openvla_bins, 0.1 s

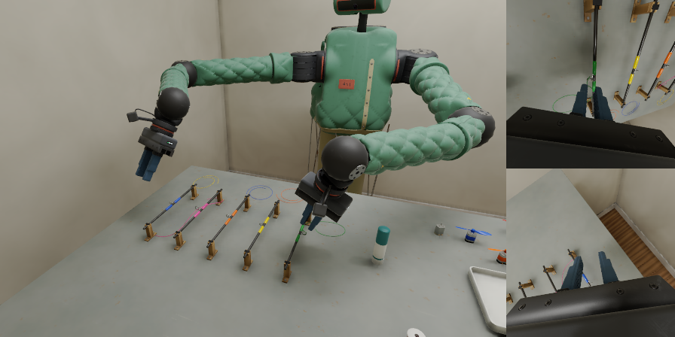R -297 15 785, -38 92 0, -71 -30 64, 30. L 136 131 701, -20 72 66, -76 -54 35, 13. Camera 1304, -2 -90 -44

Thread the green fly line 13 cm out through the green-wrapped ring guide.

128 128 128 128 128 128 70 128 128 128 128 128 128 30
